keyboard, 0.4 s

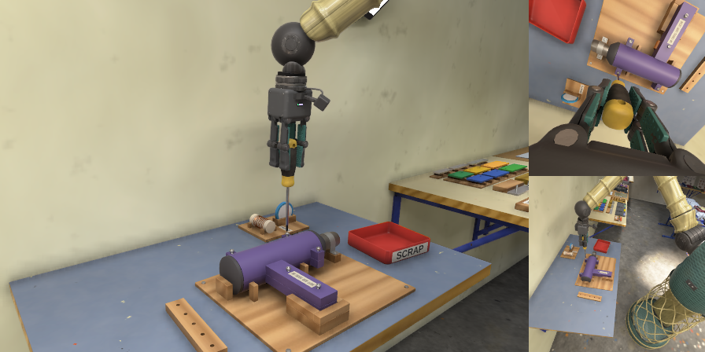R 50 181 847, -3 100 3, -73 0 -68, 31. Base. Camera 411, 0 25 97, 100 -1 0

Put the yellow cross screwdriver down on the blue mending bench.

> a16 r49 s4 k2 e5 l1 x9
